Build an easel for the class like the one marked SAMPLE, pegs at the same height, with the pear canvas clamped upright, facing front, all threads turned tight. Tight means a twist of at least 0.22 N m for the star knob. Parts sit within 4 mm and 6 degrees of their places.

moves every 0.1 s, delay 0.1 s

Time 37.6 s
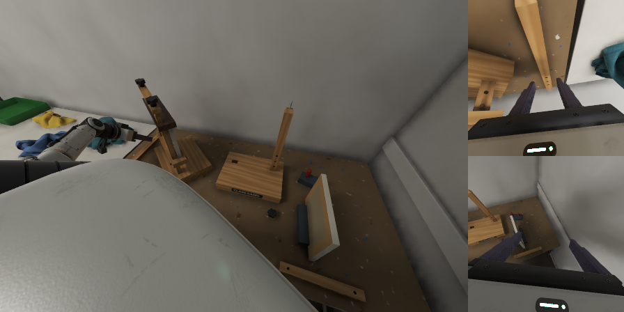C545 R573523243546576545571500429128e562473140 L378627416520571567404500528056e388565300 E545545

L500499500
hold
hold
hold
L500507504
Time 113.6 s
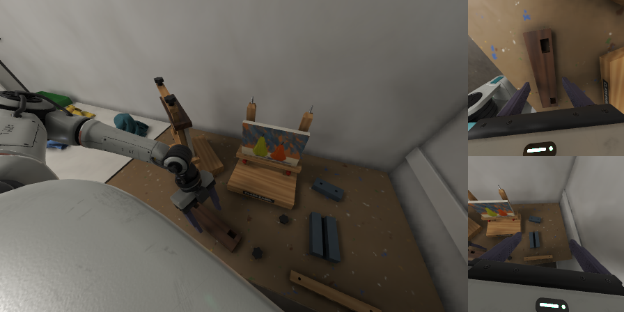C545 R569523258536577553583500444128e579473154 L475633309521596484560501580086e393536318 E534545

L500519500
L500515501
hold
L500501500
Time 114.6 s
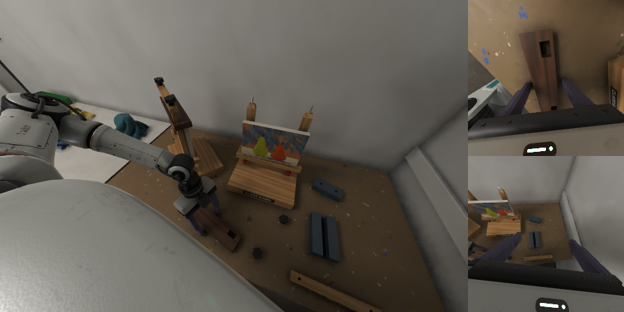C545 R569523258536576553583500444128e579473154 L475640309520597484560501580073e396538321 E534545

L500500500500500500460
L500500500500500500490
L500500500500500500490
L500500500500500500490
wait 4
L500486500
L501472501
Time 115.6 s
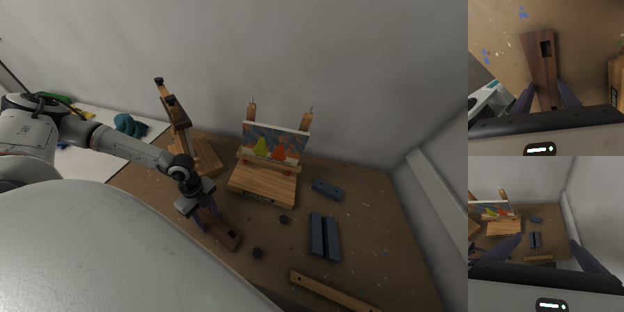C545 R569523258536576553583500444128e579473154 L475640309520597484560501580057e396538320 E534545

L505467504500499500500
L509468509500498500500
L516463516500498500500
L522457521500497500500
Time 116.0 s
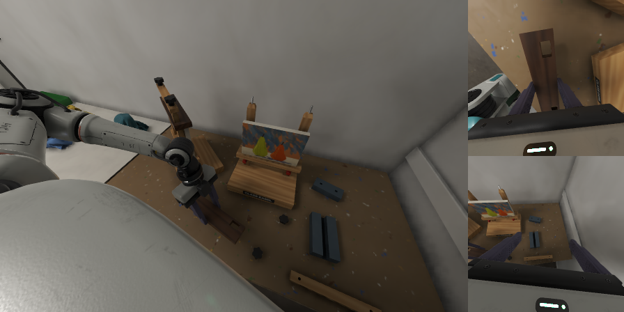C545 R569523258536576553583500444128e579473154 L478625312521597484558501581057e393535318 E534545

L526453524500497500500
L527451525500497500500
L528450525500497500500e523482515
L529450524500497499500
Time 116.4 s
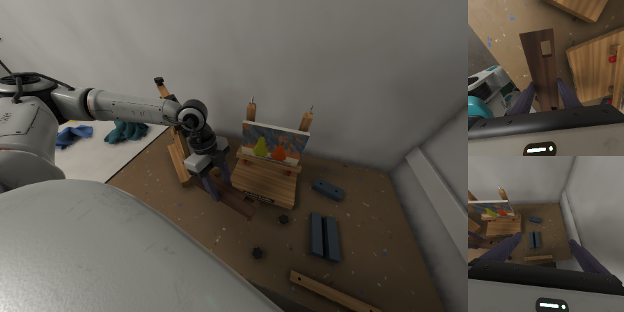C545 R569523258536576553583500444128e578473154 L489604322521597485554501584057e399530323 E534545

L529450523501496499500
L529451522501496500500
L530450522500496500500
L531450522500496500500e534477510
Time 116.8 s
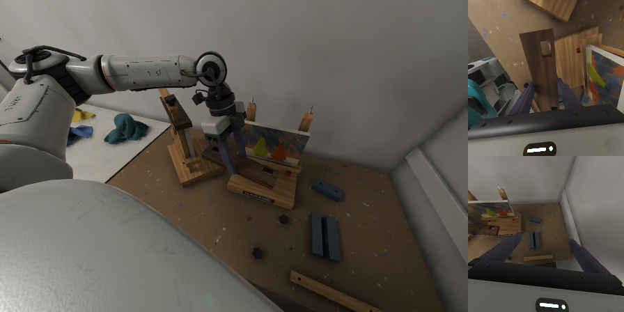C545 R569523258536576553583500444128e579473154 L502583332522597486550501587057e411522329 E534545

L531451521500496500500e534475507
L531451521501495500500
L531451522501494499500
L530452522501494499500
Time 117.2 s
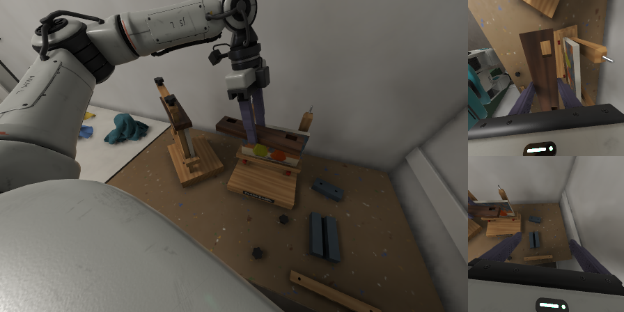C545 R569523258536576553583500444128e578473154 L515561342523597488544501590057e426512333 E534545

L527458522501495500500
L523465521501495500500
L517476519501495499500
L511488515501496499500
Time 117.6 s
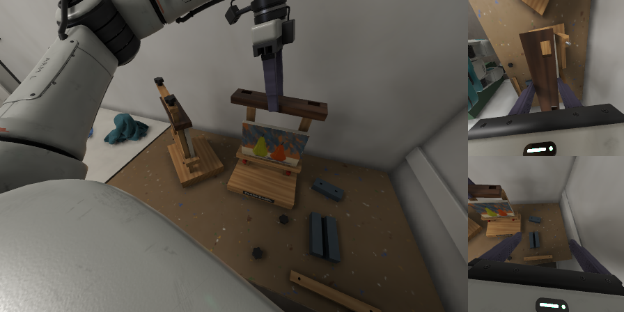C545 R569523258536576553583500444128e578473154 L526544351524597490537501593057e443504332 E534545

L505504509
L502515503500499500500
L500513500
hold
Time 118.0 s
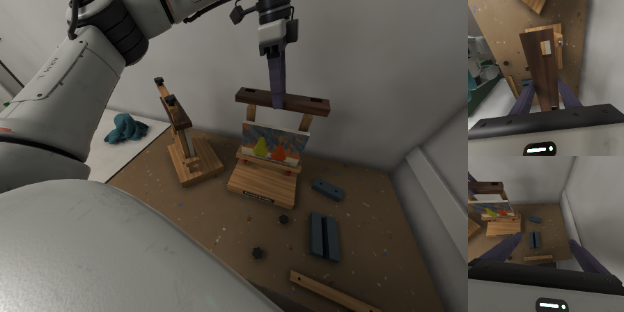C545 R569523258536576553583500444128e578473154 L529546354524597491534500594057e446504332 E534545

hold
hold
L504500511
L507501520
L508505520
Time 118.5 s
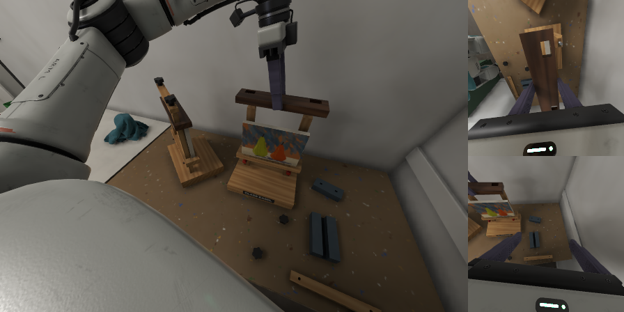C545 R569523258536576553583500444128e579473154 L529546356524597491534500594057e447504333 E534545

L506507516
L503512509501500499500
L501517503e495506503
L500517500e494504502
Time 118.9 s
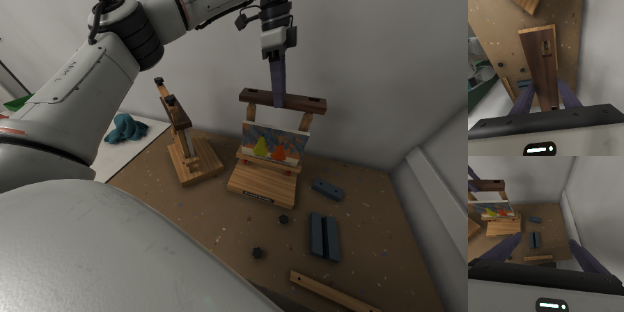C545 R569523258536576553583500444128e578473154 L532550362525597491534500594057e452506333 E534545

L500513500
L500511499
L499512499
L499516500
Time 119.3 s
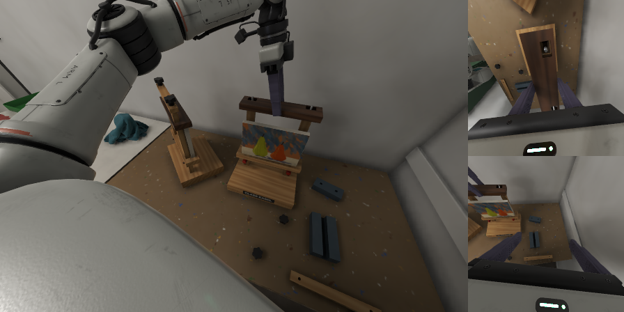C545 R569523258536577553583500444128e578473154 L532556362525596491534500594057e450508334 E534545

L500519500
L500519500
L500516500
L500509500
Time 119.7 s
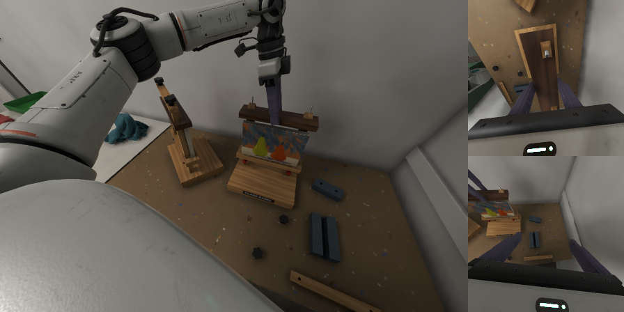C545 R569523258536577553583500444128e579473154 L532564362525596491534500594057e449512335 E534545

hold
hold
hold
L500500500
L500502500
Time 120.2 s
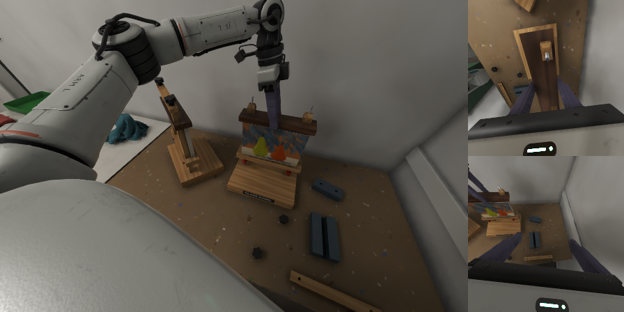C545 R569523258536576553583500444128e579473154 L532567362525596491534500594057e448513335 E534545

L500504500
L500505500
L500504500
L500504500
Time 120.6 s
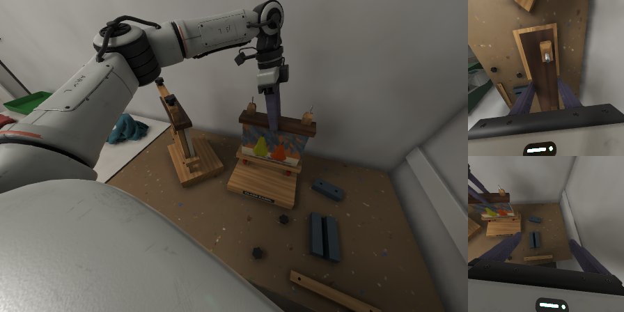C545 R569523258536576553583500444128e579473154 L532568362525596491534500594057e448514335 E534545

L500504500
L500505500
L500504500
L500500500
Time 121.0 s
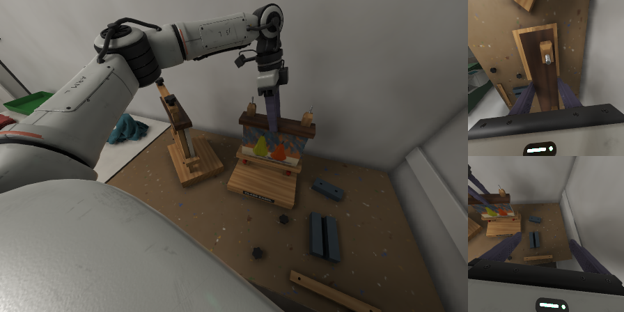C545 R569523258536576553583500444128e579473155 L532570362525596491534500594057e448514336 E534545

hold
hold
hold
L500500500
hold
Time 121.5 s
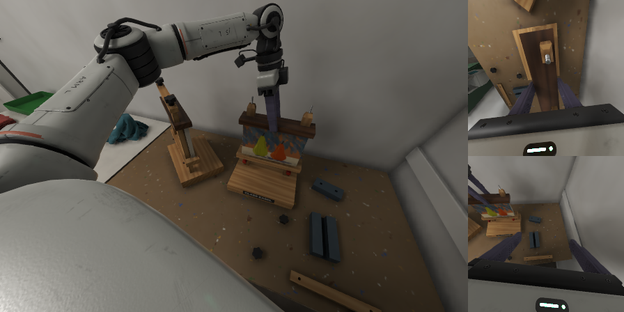C545 R569523258536576553583500444128e579473154 L532569362525596491534500594057e448514336 E534545

E499500
E486500
E458500
E424500
E397500
E385500
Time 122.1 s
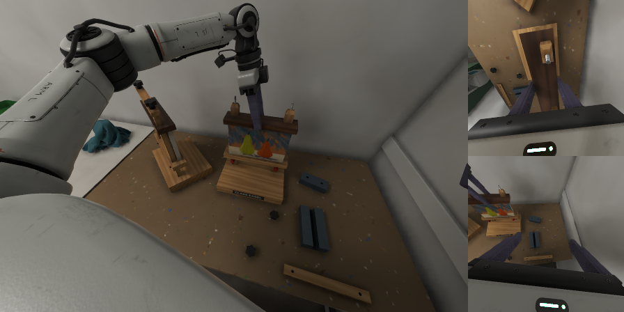C545 R565523268528576558590500457128e589473167 L512569366526596495520500598057e433514327 E526545

E392500
E418500
hold
hold
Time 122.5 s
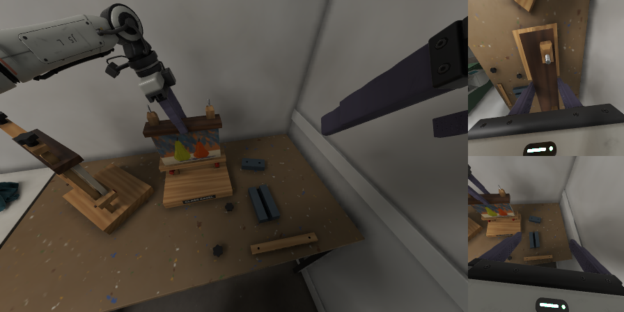C545 R541523294499576564600500501128e607473215 L450569359525596507474500597057e397514289 E499545

hold
hold
hold
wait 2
L500500500500500500521
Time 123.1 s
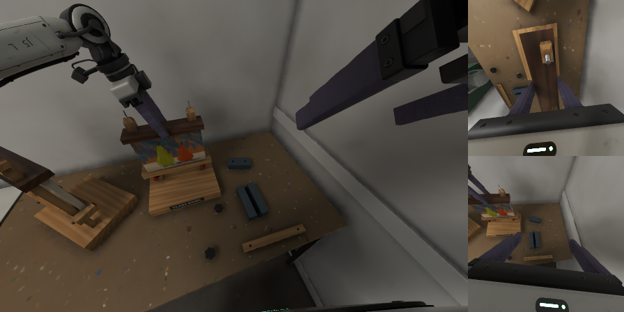C545 R536523297495576564600500509128e608473223 L441569355525596509467500595057e393514281 E495545

L500498500
L500487500
L501474500
L503468497
L507469493500500500476
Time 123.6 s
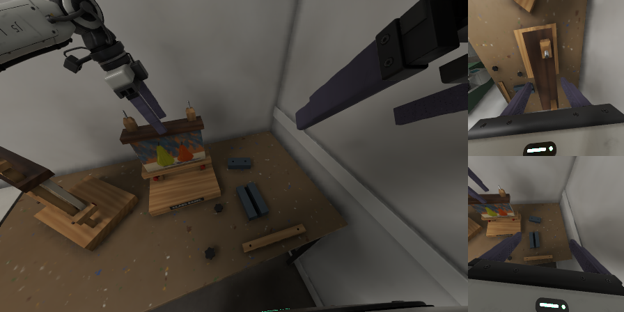C545 R536523297495576564600500509128e608473223 L441562355525596509467500594078e394512281 E495545

L514475489
L520483484
L529494477
L536503472500501500500
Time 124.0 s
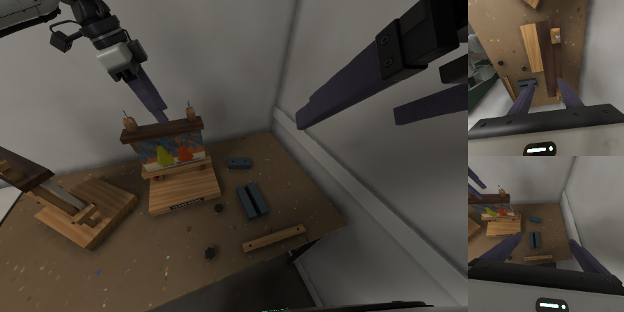C545 R536523297495577564600500509128e608473223 L448553349525596509467499594054e395507280 E495545

L542514469
L546524468e502501502
L546532469e506504506
L544536471e509507509
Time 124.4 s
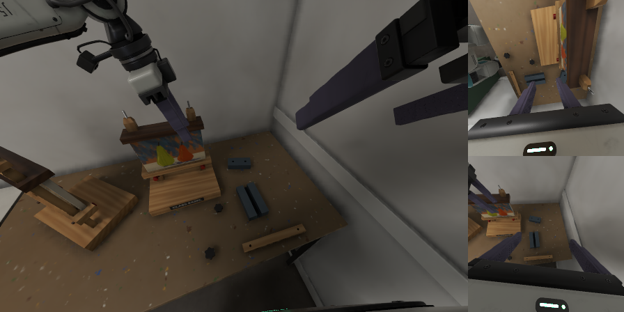C545 R536523297495577564600500509128e608473223 L467560335524597509468499595054e394507280 E495545

L543539473499501499500e513507511
L542541474
L540543475
L540543476
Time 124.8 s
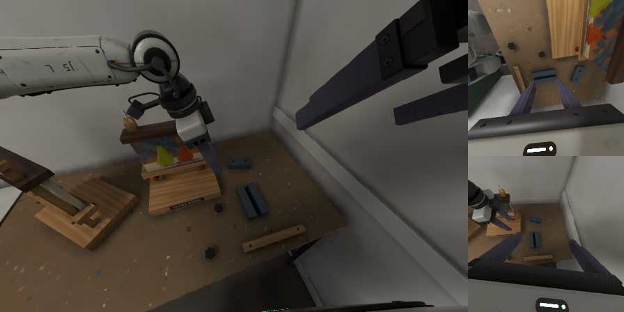C545 R536523297495577564600500509128e608473223 L486578324524597508469500595054e400509285 E495545

L540544478500501500500
L539545478
L539545478
L539544478
